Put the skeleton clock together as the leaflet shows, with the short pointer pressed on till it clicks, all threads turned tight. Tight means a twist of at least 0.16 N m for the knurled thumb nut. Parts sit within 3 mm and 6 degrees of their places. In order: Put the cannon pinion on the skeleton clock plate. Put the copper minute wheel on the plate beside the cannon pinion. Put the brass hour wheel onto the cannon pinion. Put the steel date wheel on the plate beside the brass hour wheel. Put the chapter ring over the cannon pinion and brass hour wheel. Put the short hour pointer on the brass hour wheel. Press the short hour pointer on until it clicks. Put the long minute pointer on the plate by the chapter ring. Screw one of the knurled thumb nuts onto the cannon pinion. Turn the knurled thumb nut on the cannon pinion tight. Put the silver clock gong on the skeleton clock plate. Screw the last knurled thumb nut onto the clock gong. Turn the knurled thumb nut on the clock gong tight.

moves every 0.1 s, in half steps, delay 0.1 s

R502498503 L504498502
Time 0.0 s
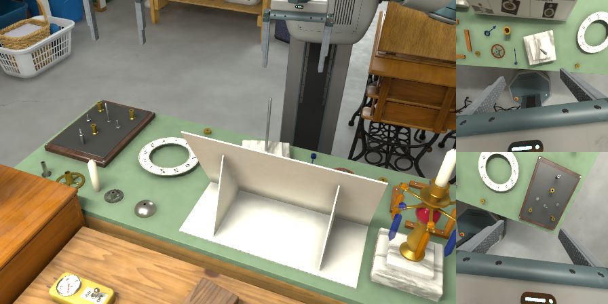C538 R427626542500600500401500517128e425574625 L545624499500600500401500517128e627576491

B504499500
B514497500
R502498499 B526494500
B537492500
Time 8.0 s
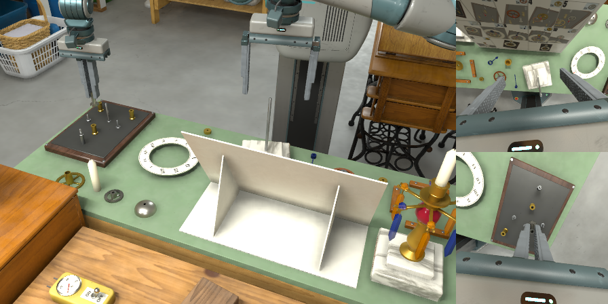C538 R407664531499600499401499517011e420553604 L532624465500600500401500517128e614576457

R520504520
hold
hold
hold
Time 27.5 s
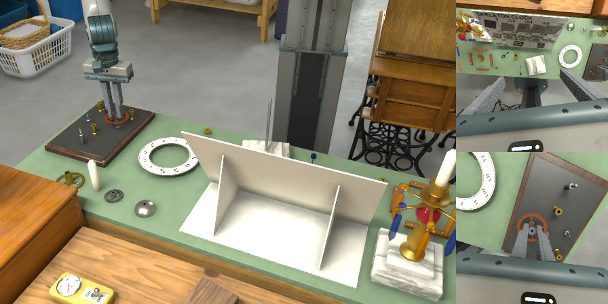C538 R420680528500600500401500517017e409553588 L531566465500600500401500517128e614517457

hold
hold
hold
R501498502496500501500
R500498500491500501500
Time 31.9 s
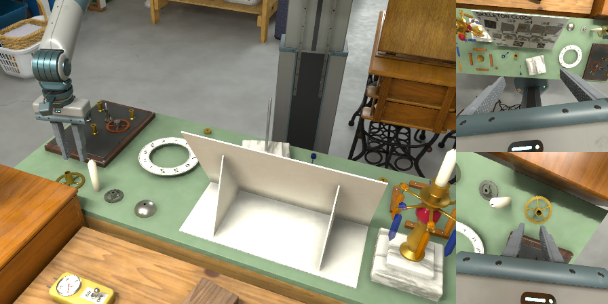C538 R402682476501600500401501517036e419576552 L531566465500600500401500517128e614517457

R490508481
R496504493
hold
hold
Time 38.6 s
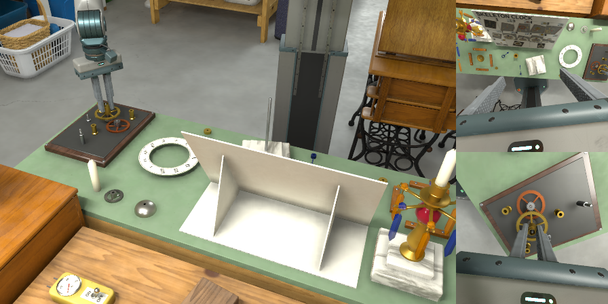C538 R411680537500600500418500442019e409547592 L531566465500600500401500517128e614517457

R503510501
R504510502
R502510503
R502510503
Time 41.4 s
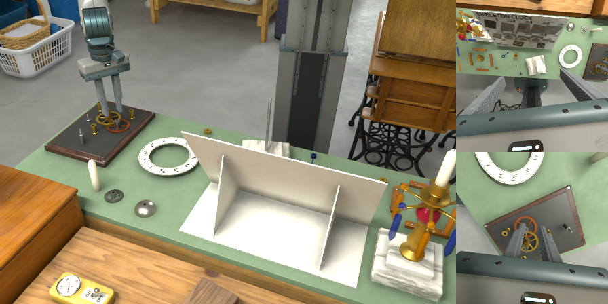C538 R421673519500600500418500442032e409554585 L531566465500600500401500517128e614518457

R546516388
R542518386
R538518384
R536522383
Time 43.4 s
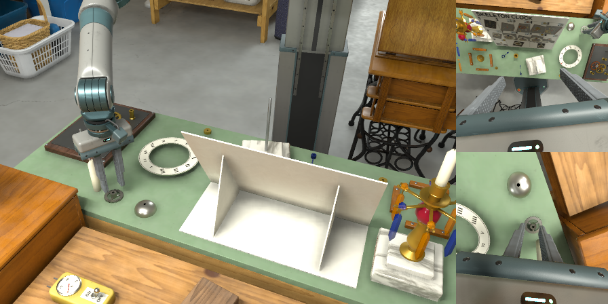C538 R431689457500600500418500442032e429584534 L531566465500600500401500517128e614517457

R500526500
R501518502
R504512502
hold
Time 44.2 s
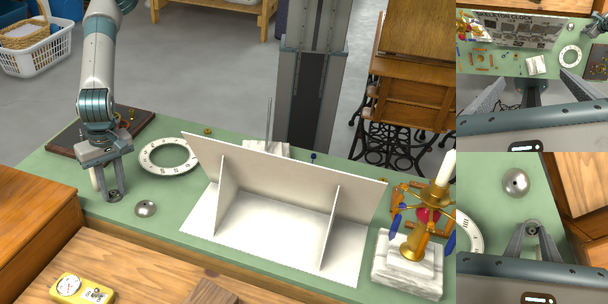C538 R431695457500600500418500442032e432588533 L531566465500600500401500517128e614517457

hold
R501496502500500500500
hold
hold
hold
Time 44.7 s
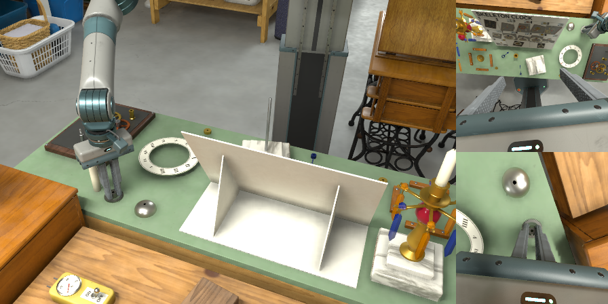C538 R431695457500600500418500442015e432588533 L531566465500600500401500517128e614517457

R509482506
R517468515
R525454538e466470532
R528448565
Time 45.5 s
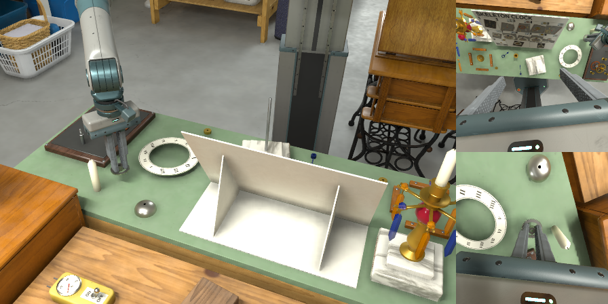C538 R433683474499600499418499442015e421579548 L531566465500600500401500517128e614517457

R445464613
R441466611
R437470611
R435474612
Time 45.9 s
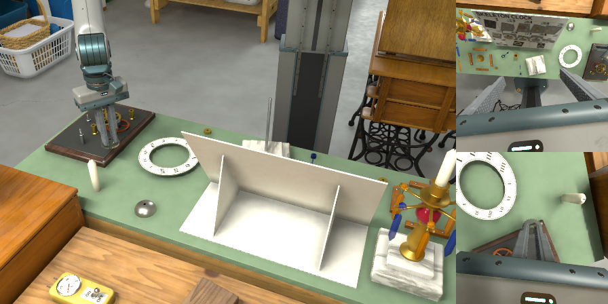C538 R422677494500600499418500442015e413568566 L531566465500600500401500517128e614517457

R435480612
R434488611
R434494611
R433502609
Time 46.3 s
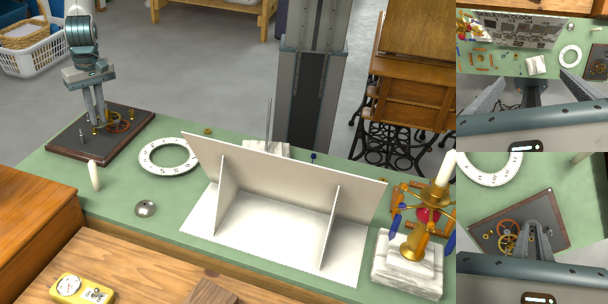C538 R410675513500600499418500442015e410557581 L531566465500600500401500517128e614518457

R437510604
R443518592
R458524571
R471526548501500502500
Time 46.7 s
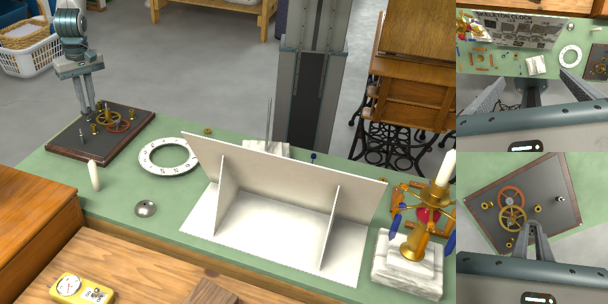C538 R399677531500600499418500442015e409549590 L531566465500600500401500517128e614518457

R488518525
hold
hold
R503498501
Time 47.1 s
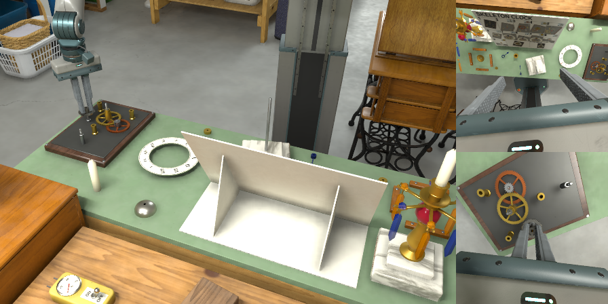C538 R396680536500600500418500442015e409549591 L531566465500600500401500517128e614518457

hold
hold
R503502501
R503506501
R503510501
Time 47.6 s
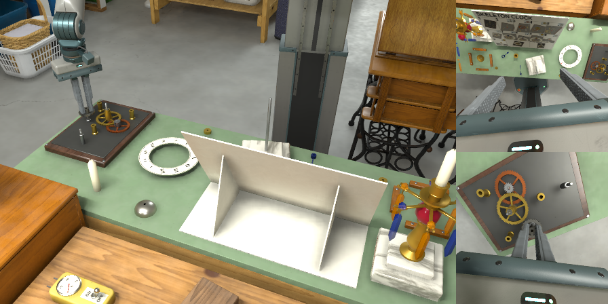C538 R396681535500600500418500442015e409550591 L531566465500600500401500517128e614518457

R501510502
R501510502
R504510502
R504510502
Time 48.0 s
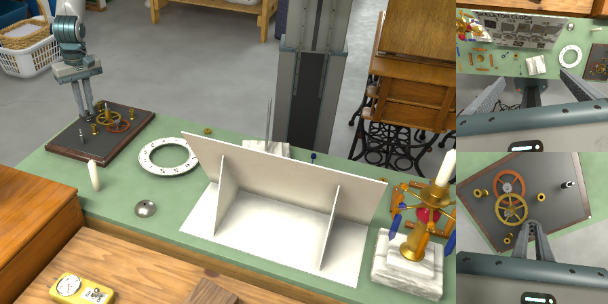C538 R396683535500600500418500442015e409551590 L531566465500600500401500517128e614518457

R503512501
R501512502
R501510502
R502506503
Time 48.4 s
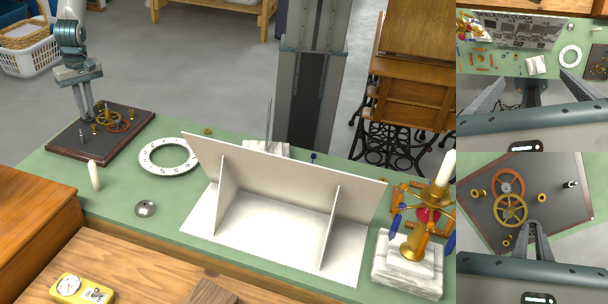C538 R396686535500600500418500442015e409553589 L531566465500600500401500517128e614518457

R504504502
hold
hold
hold
R503498501500500500513
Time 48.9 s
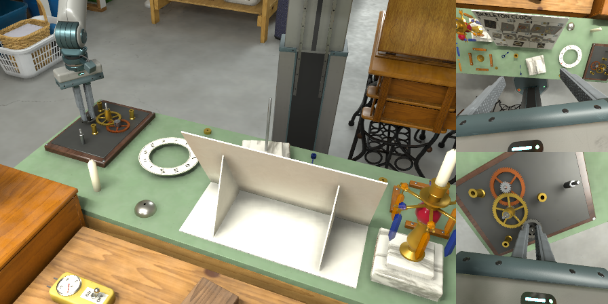C538 R396687535500600500418500442015e409554589 L531566465500600500401500517128e614518457

hold
hold
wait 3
R503472501
R504446499
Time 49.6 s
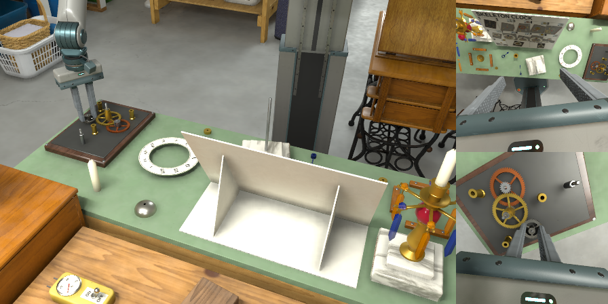C538 R396687535500600500418500442028e409554588 L531566465500600500401500517128e614518457

R514414493
R531400485500500500505
R558412469
R584440457500500500510
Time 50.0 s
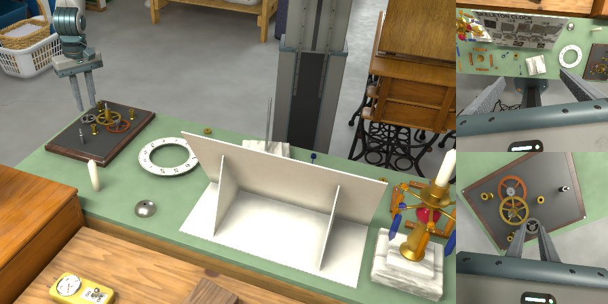C538 R398675534500600500418500442028e409546593 L531566465500600500401500517128e614518457

R608478453
R620502452499500498504
R626520458
R628526461500500500505e501556451
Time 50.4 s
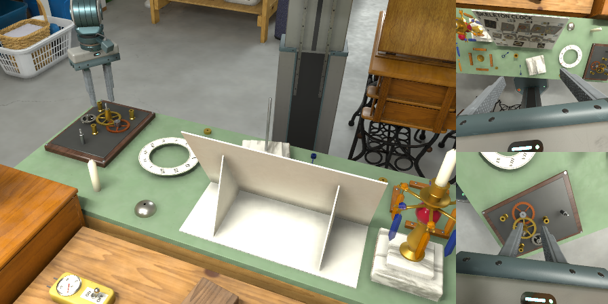C538 R415668526499600500418499442042e409546591 L531566465500600500401500517128e614518457

R629532463
R629532463
R628534466
R628534469
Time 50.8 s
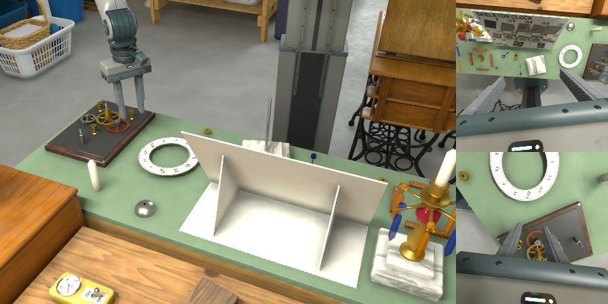C538 R438674519499600500418499442047e410557582 L531566465500600500401500517128e614517457

R627532467
R627532467
R622532467
R612532470
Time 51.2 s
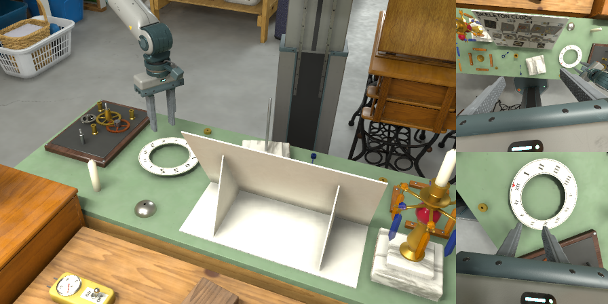C538 R460680512499600500418499442047e414572570 L531566465500600500401500517128e614517457

R587530476e535560444
R559528485
R532518494
hold
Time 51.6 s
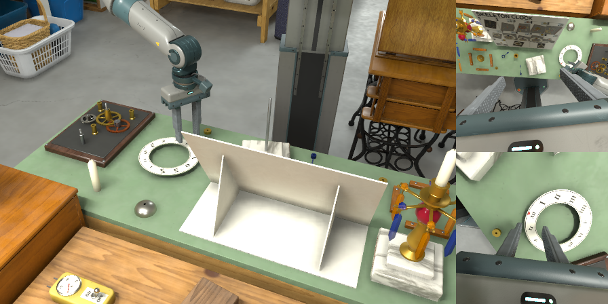C538 R477687507499600500418499442047e421585559 L531566465500600500401500517128e614517457

hold
hold
hold
R499512498
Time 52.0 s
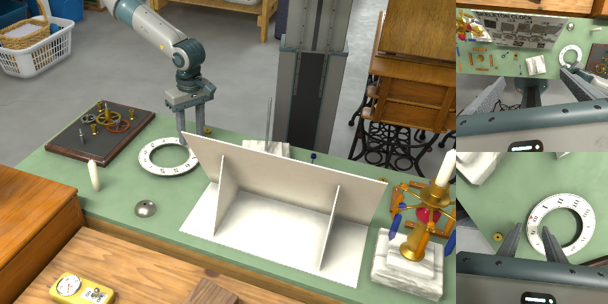C538 R478688507500600500418500442047e421586559 L531566465500600500401500517128e614517457

R499524498
R499532498
R501528502
R501520502499500498500
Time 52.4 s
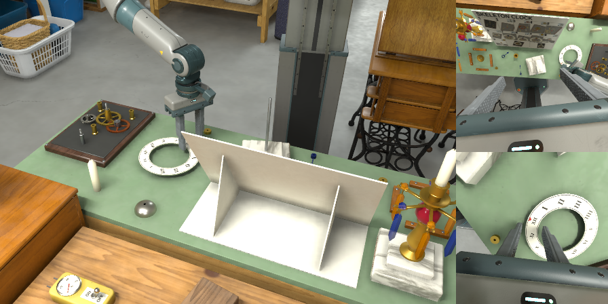C538 R478692507500600500418500442047e422587559 L531566465500600500401500517128e614517457

R502512503
R501506502
hold
hold
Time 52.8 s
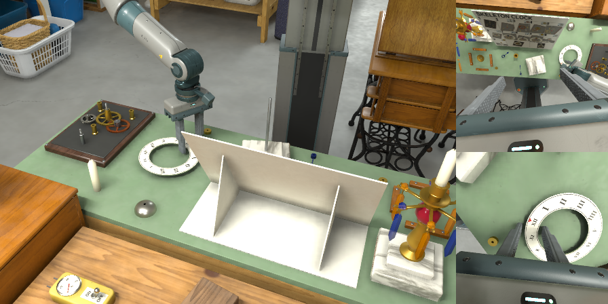C538 R478695507500600500418500442047e423589559 L531566465500600500401500517128e614517457

R503498501500500500460
R503498501500500500460
R503498501500500500468
hold
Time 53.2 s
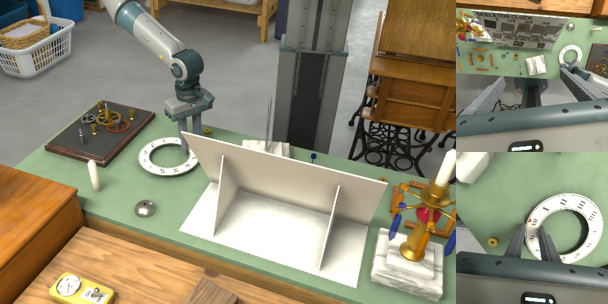C538 R478695507500600500418500442030e423589559 L531566465500600500401500517128e614517457

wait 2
R498480501500510500500
R492462503500522500500
R474442505499542503500
R459432508499560503500
R444430510499570503500
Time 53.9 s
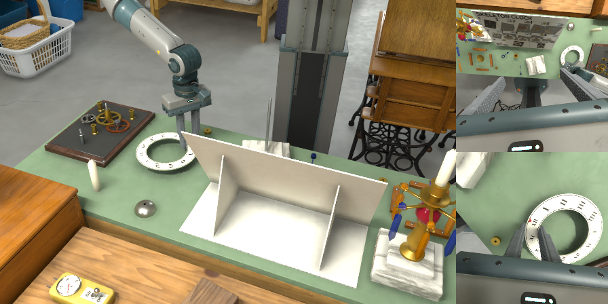C538 R476690507501600500412501453030e421586561 L531566465500600500401500517128e614517457

R437432510498574501500
R431438512498574501500
R428438511501576502500
R426442511501576502500
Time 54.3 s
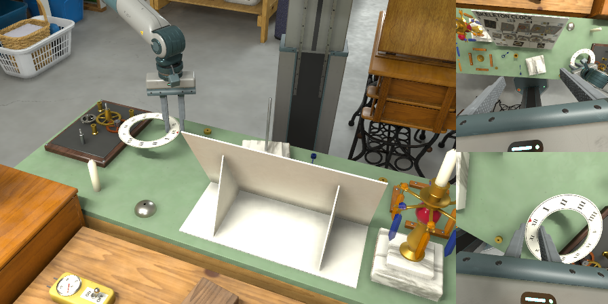C538 R465678509501600500400501497030e415576569 L531566465500600500401500517128e614517457

R421444511501576502500
R416452514499574503500
R410458516499574503500
R404472518499574503500
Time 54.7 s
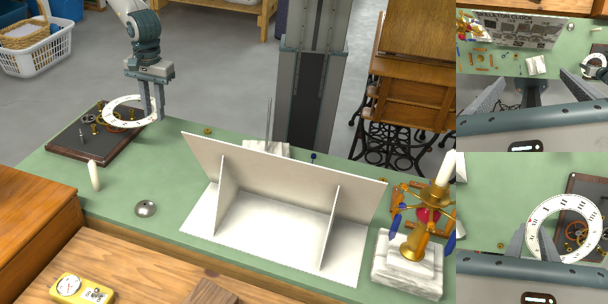C538 R451669510501600500410501544030e411565577 L531566465500600500401500517128e614517457

R399488518501576502500
R398504519502574503500
R399516521502574503500
R403526523501574504500
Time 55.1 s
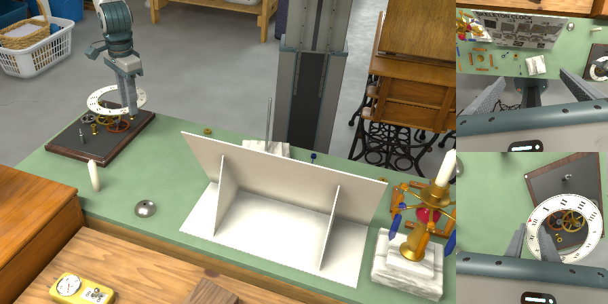C538 R430667514501600500445501584030e409556585 L531566465500600500401500517128e614517457

R409534522501574504500
R421538521502570503500
R434538517502566503500
R456534512501552502500
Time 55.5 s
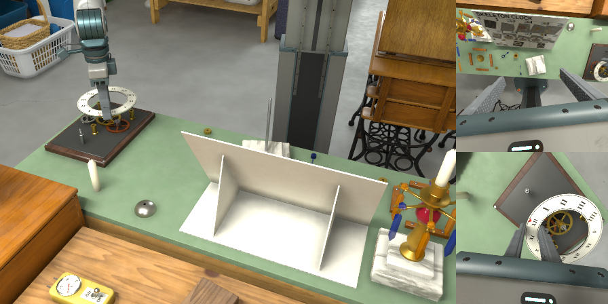C538 R416673517500600500483500599030e409555586 L531566465500600500401500517128e614517457

R474528508501538502500
R489514505501520502500
hold
R502496503501502502500
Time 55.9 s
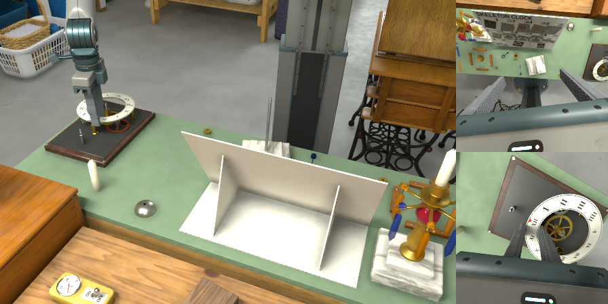C538 R409679518500600499511501599030e410558585 L531566465500600500401500517128e614517457

hold
hold
R501496502503500498500
R503500501
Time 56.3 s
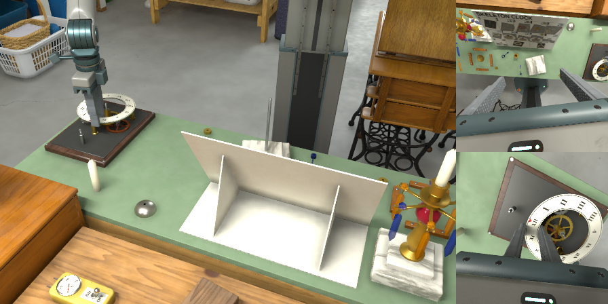C538 R409679518499600499511501599030e410558586 L531566465500600500401500517128e614517457

R504504499
R506508501e501508487
R504508502
R502508503
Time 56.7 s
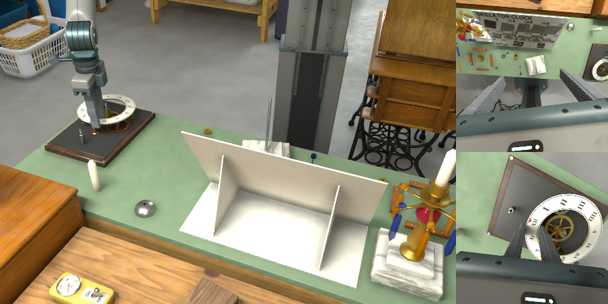C538 R409681518500600500511500599030e410559585 L531566465500600500401500517128e614517457

R503508505
R504508502
R504506502
R502504503
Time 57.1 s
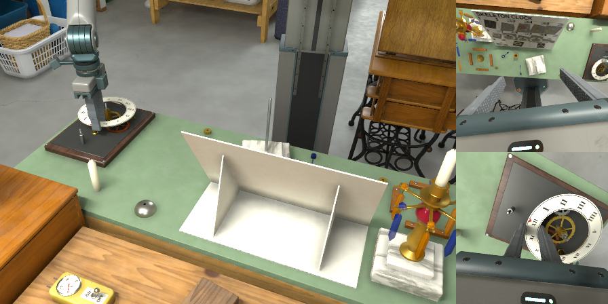C538 R409683518500600500511500599030e410560584 L531566465500600500401500517128e614517457

hold
hold
hold
R503498501500500500513
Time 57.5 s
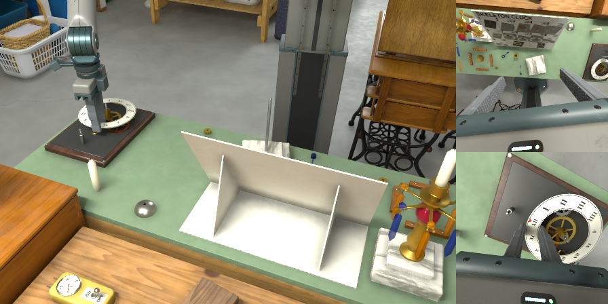C538 R409684518500600500511500599030e410561583 L531566465500600500401500517128e614517457

hold
hold
hold
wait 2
R510484501
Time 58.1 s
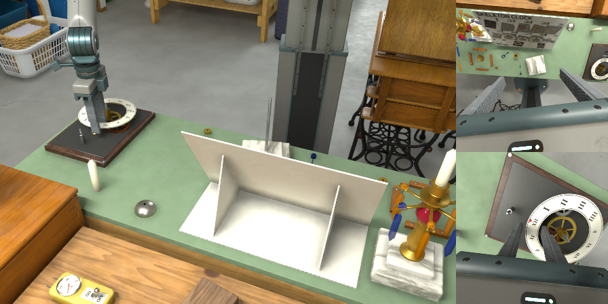C538 R409684518500600500511500599043e410561583 L531566465500600500401500517128e614517457

R521472496500498500500
R548464485500496500500
R576464474500494500500
R601466465500492500500
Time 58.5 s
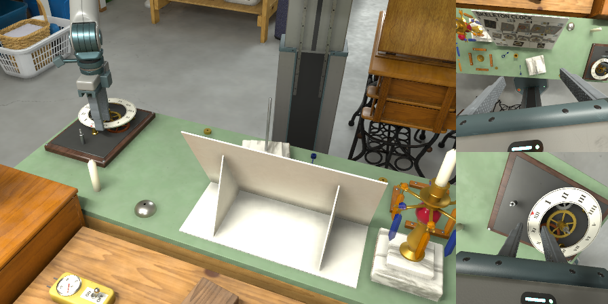C538 R414680517500600500510500600043e410560584 L531566465500600500401500517128e614517457

R613468461500492500500
R620470460500492500500
R621472459500492500497
R620472457500492500500
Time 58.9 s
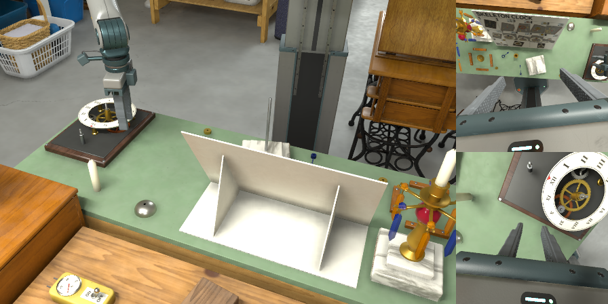C538 R437674508500600500504500600040e411565578 L531566465500600500401500517128e614517457

R621476459500494500500
R621476459500494500500e522554435
R623478457500492500500e525554429
R623478457500492500500
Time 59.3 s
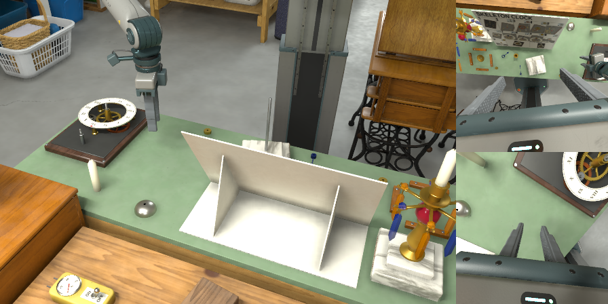C538 R456671502500600500501500600040e414573571 L531566465500600500401500517128e614517457

R623480457500492500500
R621482459502492499500
R621482459500492500500
R621484459500492500500
